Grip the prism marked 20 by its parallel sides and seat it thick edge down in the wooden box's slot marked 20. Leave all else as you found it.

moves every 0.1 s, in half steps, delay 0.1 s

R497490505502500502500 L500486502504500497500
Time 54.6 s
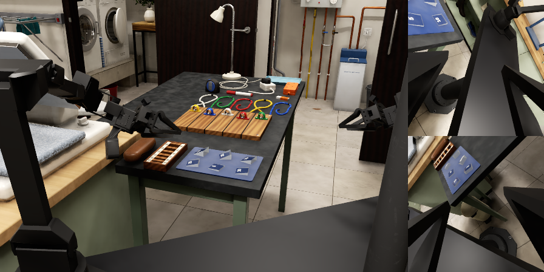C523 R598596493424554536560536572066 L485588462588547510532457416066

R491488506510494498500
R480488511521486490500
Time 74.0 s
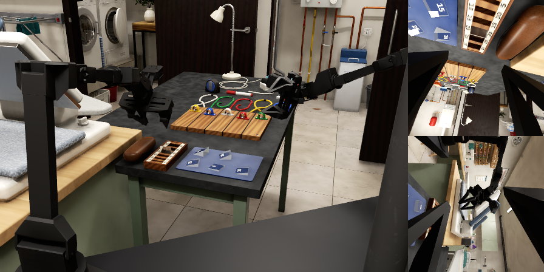C523 R546579513421495439522405478066 L467599509520581555407497537066

hold
hold
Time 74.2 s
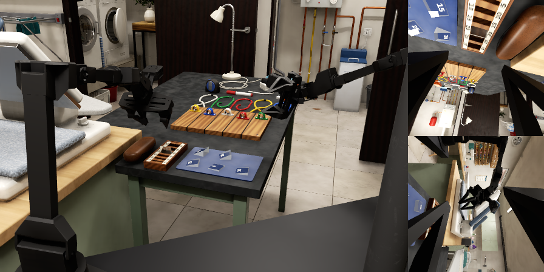C523 R546579513421495439522405478066 L467599509520581555407497537066

hold
hold
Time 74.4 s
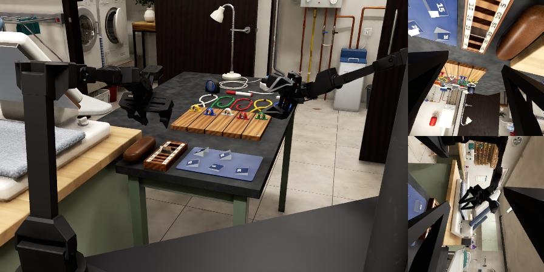C523 R546579513421495439522405478066 L467599509520581555407497537066

done
